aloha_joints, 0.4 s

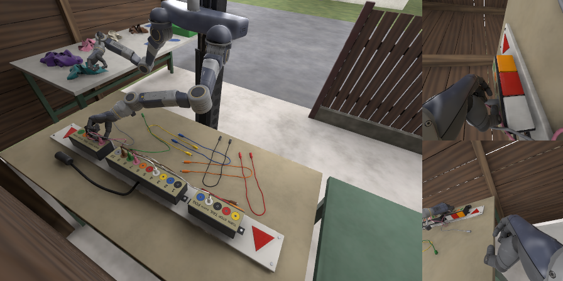R joints 78 40 -22 78 83 -106 -3, 400 -430 921, 7 82 -57, 100 -9 0, 11, tips 18 28 107, 18 66 108, 6 44 74, -9 40 66, -21 39 59. L joints 22 72 -97 73 8 -37 22, 699 44 863, 72 30 -62, -50 85 -18, 13, tips 18 -27 107, 17 -66 108, 6 -43 74, -10 -40 64, -21 -39 58. Torso joints 506. Base. Camera 861 804 1482, -57 -43 -70, -65 76 6
[0.385, 1.265, -1.691, 1.280, 0.137, -0.642, 0.392, 0.13, 0.018, -0.027, 0.107, 0.017, -0.066, 0.108, 0.006, -0.043, 0.074, -0.010, -0.040, 0.064, -0.021, -0.039, 0.058, 1.362, 0.696, -0.385, 1.363, 1.444, -1.857, -0.046, 0.12, 0.018, 0.028, 0.107, 0.018, 0.066, 0.108, 0.006, 0.044, 0.074, -0.009, 0.040, 0.066, -0.021, 0.039, 0.059, 0.506, 0.000, 0.000, 0.000]

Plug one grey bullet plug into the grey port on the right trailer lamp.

[0.409, 1.297, -1.677, 1.406, 0.177, -0.748, 0.378, 0.12, 0.017, -0.028, 0.107, 0.018, -0.066, 0.108, 0.006, -0.043, 0.074, -0.010, -0.041, 0.069, -0.021, -0.039, 0.059, 1.363, 0.696, -0.385, 1.363, 1.444, -1.857, -0.047, 0.12, 0.018, 0.028, 0.107, 0.018, 0.066, 0.108, 0.006, 0.043, 0.074, -0.010, 0.040, 0.066, -0.021, 0.039, 0.059, 0.506, 0.000, 0.000, 0.000]
